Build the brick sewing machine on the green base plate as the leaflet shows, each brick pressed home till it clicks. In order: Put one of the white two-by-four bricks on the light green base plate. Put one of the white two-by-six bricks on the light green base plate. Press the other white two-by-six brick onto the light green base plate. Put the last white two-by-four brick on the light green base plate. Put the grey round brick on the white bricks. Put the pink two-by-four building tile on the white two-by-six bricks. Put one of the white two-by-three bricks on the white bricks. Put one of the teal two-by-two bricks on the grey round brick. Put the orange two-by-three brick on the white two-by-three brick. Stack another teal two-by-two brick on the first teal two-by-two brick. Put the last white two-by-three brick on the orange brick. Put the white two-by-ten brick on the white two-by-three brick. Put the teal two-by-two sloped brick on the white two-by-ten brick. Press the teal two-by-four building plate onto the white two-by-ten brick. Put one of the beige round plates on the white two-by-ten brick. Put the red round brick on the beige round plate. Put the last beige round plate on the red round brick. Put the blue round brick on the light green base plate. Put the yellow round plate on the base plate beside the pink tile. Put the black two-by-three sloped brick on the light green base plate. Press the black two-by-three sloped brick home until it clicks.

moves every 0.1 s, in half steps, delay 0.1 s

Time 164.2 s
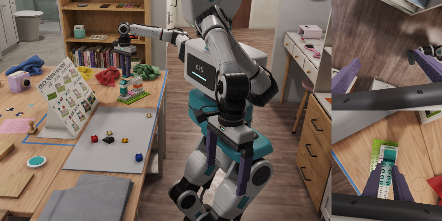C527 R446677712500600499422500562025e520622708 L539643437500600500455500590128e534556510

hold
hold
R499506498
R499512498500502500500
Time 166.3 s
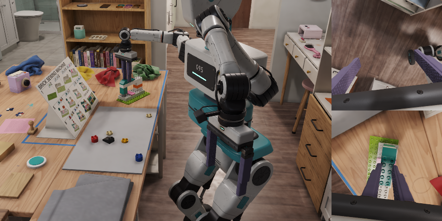C527 R446684713500600501422500563027e521622708 L539643437500600500455500590128e534556510

hold
hold
R500496500
R501490502
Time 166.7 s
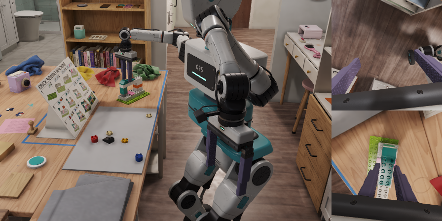C527 R446684713500600501422499563033e521622708 L539643437500600500455500590128e534556510

R508492511
R516498521
R513500518
hold
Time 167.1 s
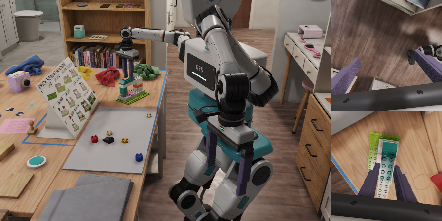C527 R448682716500600501422499563033e523622708 L539643437500600500455500590128e534556510

hold
R500500500500500500481
hold
hold
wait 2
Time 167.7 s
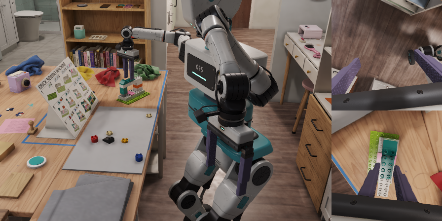C527 R448682716500600501422499563027e523622708 L539643437500600500455500590128e534556510

hold
hold
R500504500
R500508500
R500512500
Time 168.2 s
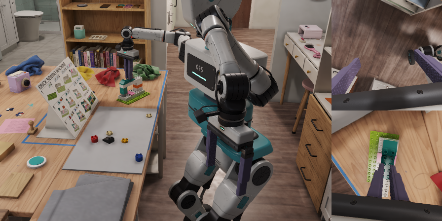C527 R448683716500600501422499563014e523622708 L539643437500600500455500590128e534556510

R500512500
R500516500
R500520500
R500526500
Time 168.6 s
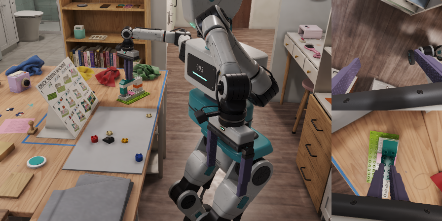C527 R448683716499600501422499563014e523622708 L539644437500600500455500590128e534555510

R500530500
R500530500
R500534500
hold
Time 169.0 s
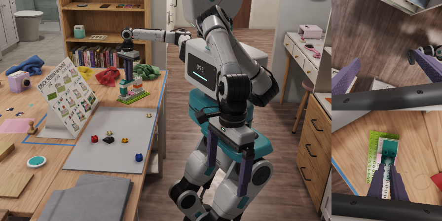C527 R448684716499600501422498563014e523622708 L539644437500600500455500590128e534555510

hold
hold
R500516500e504510499
R500500500500500500500
R498486497
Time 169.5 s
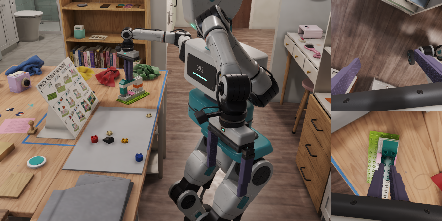C527 R448684716500600501422499563014e523623708 L539644437500600500455500590128e534556510

R499472488501500502524
R495462461501502502500
R492464433500506500500
R486474412499512498500
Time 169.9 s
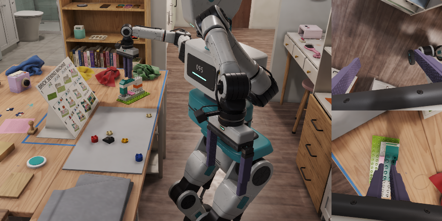C527 R447677708499600502424498565037e522622708 L539643437500600500455500590128e534556510

R488486401499516498500e473498498
R487498397499516498500e466502495
R487504397497516500500
R486510395497516500500
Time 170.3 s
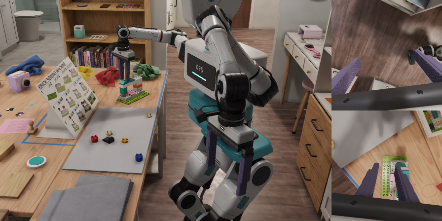C527 R444675689499600502431498572038e517622707 L539643437500600500455500590128e534556510

R487514397499518498500
R487516397498518501500
R488518398497516500500
R488520398497516500500
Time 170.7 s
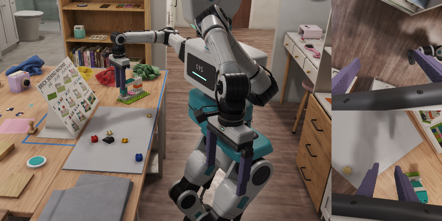C527 R441679664500600501442499581038e503618704 L539643437500600500455500590128e534555510

R486522398497518500500
R486524398498518501500
R487526400498516501500
R488528401497516500500
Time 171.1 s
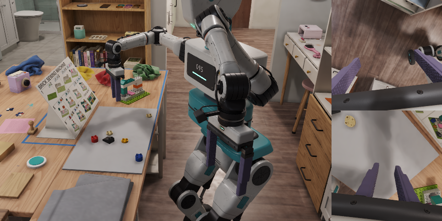C527 R438684641500600501453499588038e487615697 L539643437500600500455500590128e534555510

R488530401497518500500
R486532402498518501500
R486536405498516501500
R488540411498514501500e440498437 Le500502500
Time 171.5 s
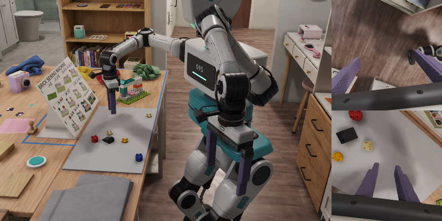C527 R435690623500600501464499593038e475615688 L539643437500600500455500590128e534555510

R491542422498510501500
R493534448498506501500
R498528474
R498516491
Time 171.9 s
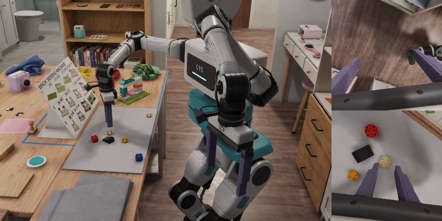C527 R433699608500600501470499595038e464616675 L539643437500600500455500590128e534556510

hold
hold
hold
R499502498
R499508498
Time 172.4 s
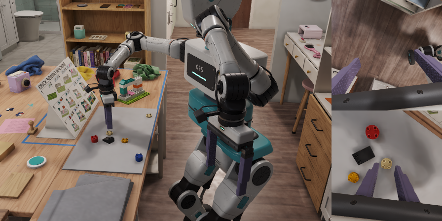C527 R433700608500600500470500595038e464616675 L539643437500600500455500590128e534556510

R500518500
R500526500
R500530500
R500528500
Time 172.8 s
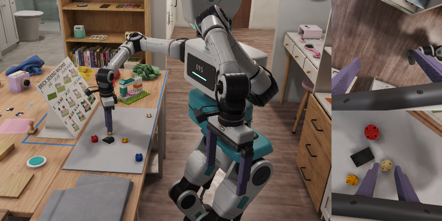C527 R433705607500600500470500595038e463618674 L539643437500600500455500590128e534556510

R501520502
R500512500
hold
hold
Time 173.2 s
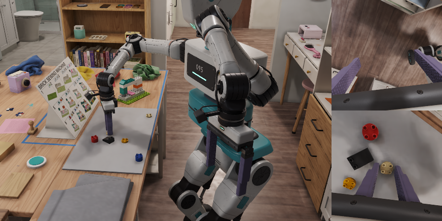C527 R433708607500600500470500595038e463619673 L539643437500600500455500590128e534556510

R498500501500500500463
hold
hold
hold
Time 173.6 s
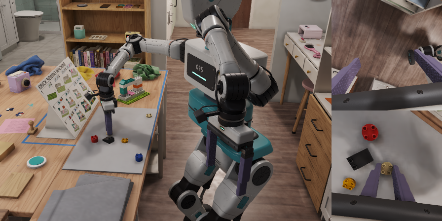C527 R433708608500600500470500595025e463619673 L539643437500600500455500590128e534556510

hold
hold
R503490508
R504476519
R508464544500504500500
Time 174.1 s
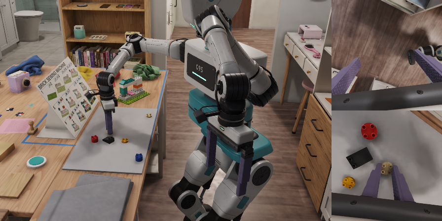C527 R433707609500600500470500595025e463619674 L539644437500600500455500590128e534556510

R513460568499510498500
R517460585499516498500
R520462596502522499500
R521464597502526499500
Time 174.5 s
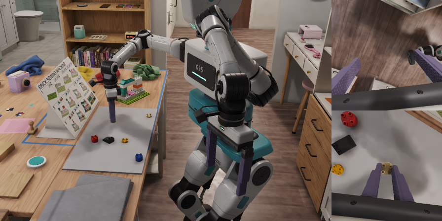C527 R436698624500600499479501598025e473616686 L539643437500600500455500590128e534556510

R519466598502526499500
R519468598502526499500
R519472598502526499500
R520474600502526499500e582512536
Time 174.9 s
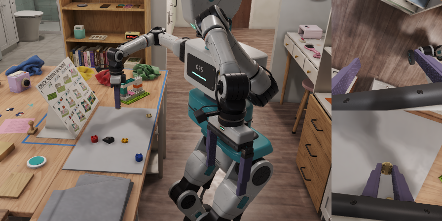C527 R441690646500600500499500600025e491616699 L539643437500600500455500590128e534556509

R519474601500524500500e579518528
R520474600500524500500e575516523
R520476600502526499500e568512517
R519480601502526499500
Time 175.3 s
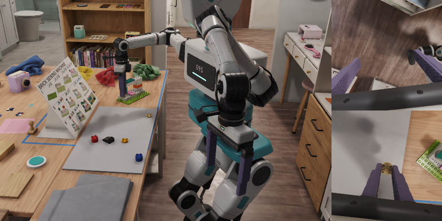C527 R446684671500600499520501598025e513620707 L539643437500600500455500590128e534556510

R519480601502526499500
R520480603502526499500
R519482601502526499500
R519484601503526500500e534504502
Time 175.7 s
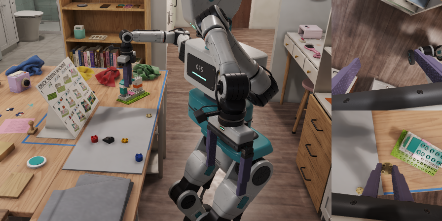C527 R451680693500600499539501592025e524621708 L539643437500600500455500590128e534556510

R520486603503526500500e530510500
R520490603502526499500
R520496603502524499500
R518506597503520500500
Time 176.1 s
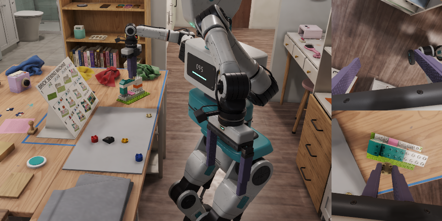C527 R455678715501600499556500583025e529621708 L539643437500600500455500590128e534555509

R515514586501518502500
R510520560
R506522531
R500514510
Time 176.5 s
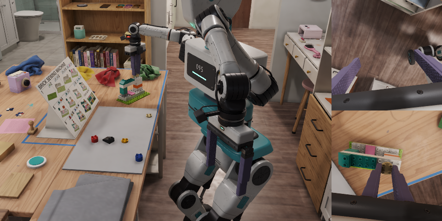C527 R458681729500600499562501578025e530621708 L539643437500600500455500590128e534555509

hold
R499500498
hold
R500502500
R500504500
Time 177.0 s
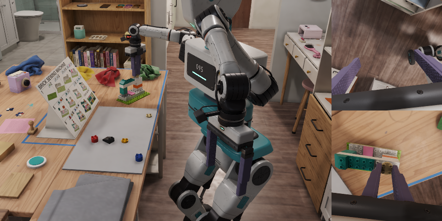C527 R458682729500600500562500578025e530621708 L539643437500600500455500590128e533555509

R500508497502500499500
R500510497
R500508500
R500510500
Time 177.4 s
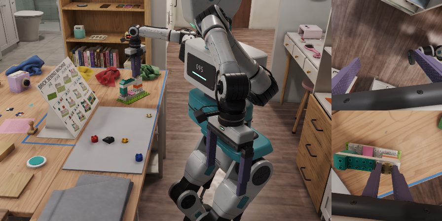C527 R458684728500600500562499578025e530621708 L539643437500600500455500590128e533555509

R500514500
R500520500
R500524503
R500520500
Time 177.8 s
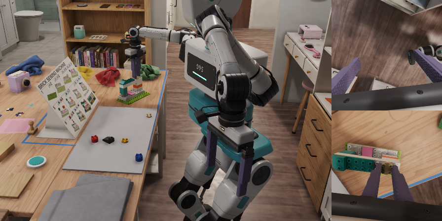C527 R458684728500600501562499578025e530621708 L539644437500600500455500590128e533555509

hold
hold
R500510500e504508499
R500502500500500500500e504510499
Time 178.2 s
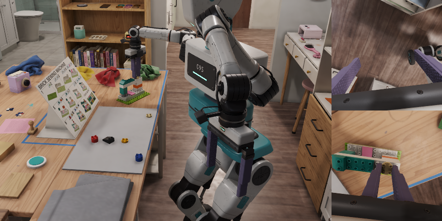C527 R458684728500600501562499578025e530622708 L539644437500600500455500590128e534556510

R500500500e500506500
R500498500500500500510e500498500
R500498500500500500508
hold
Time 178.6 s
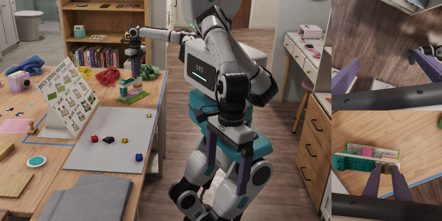C527 R458684728500600501562499578025e530622708 L539643437500600500455500590128e534556510

hold
R499498498
R503490490
R505482476500500500511
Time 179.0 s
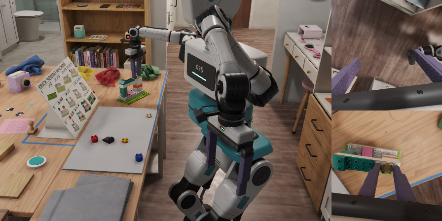C527 R458683728500600501562499578033e531622708 L539643437500600500455500590128e534556510

R499476448500496500500
R491476422500490500500
R484484402500480500500
R479492396499474498500e483502500
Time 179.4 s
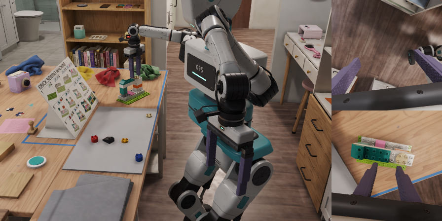C527 R457679715500600502558499582044e531621708 L539643437500600500455500590128e534556510

R475498394497472500500e467506500
R472502393497470500500
R470504395499470498500
R470504395499472498500
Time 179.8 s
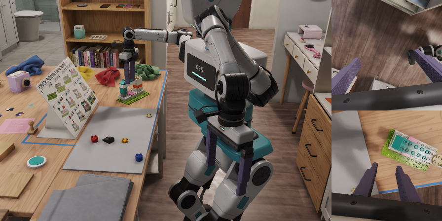C527 R450679689500600501536499593044e522621708 L539643437500600500455500590128e534556510

R470508395498472501500
R469510396498472501500
R469510396497472500500
R469512396497470500500
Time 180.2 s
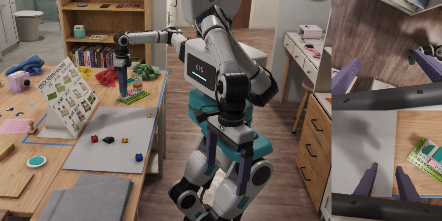C527 R443681666500600501516499599044e507618705 L539643437500600500455500590128e534556510

R468514399498470501500
R468514399498472501500
R467514397498472501500
R467516397499472498500
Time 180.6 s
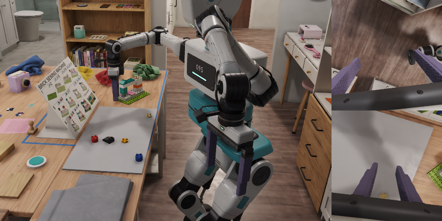C527 R437683647500600501496499600044e493616700 L539643437500600500455500590128e534556510

R467518397500472500500
R468520399498472501500e423490435 Le502500499
R467520400498470501500
R464520399498470501500
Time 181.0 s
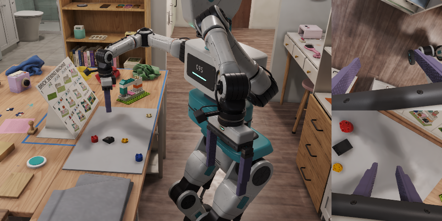C527 R430687624500600501475499597044e474614687 L539643437500600500455500590128e534556510

R467526400498472501500
R468528401498472501500
R470532407498476501500
R472534416498482501500
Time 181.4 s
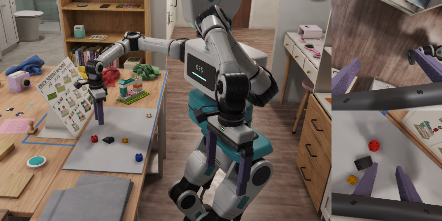C527 R422693602501600501454500589044e460615669 L539643437500600500455500590128e534556510

R479530443498490501500
R489524468
R494514489
hold
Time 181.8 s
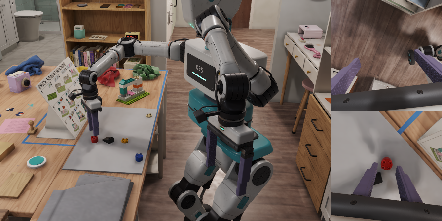C527 R419699591501600500449500586044e454618656 L539643437500600500455500590128e534556510

hold
hold
R500504500
R500510500e500496500
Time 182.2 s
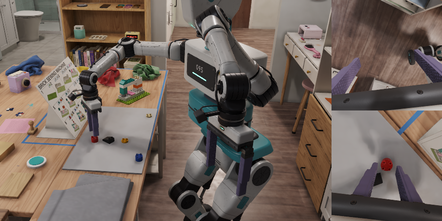C527 R419700591500600500449500586044e454618656 L539643437500600500455500590128e534556510

R500518500500498500500
R500524500
R500530500
R500528500
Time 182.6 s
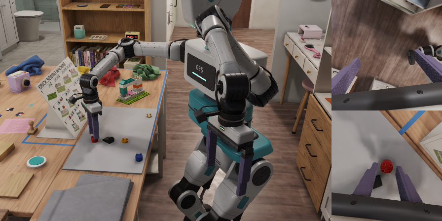C527 R419704591500600500448500586044e454619656 L539643437500600500455500590128e534556510

R500520500
R500512500
hold
hold
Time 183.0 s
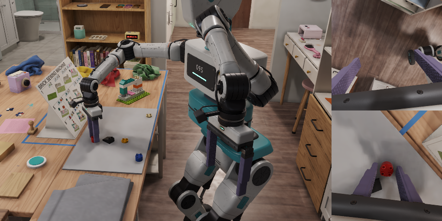C527 R419708591500600500448500586044e454621655 L539643437500600500455500590128e534556510

R500500500500500500460
R500500500500500500460
R500500500500500500460
hold
R500500500500500500467
hold
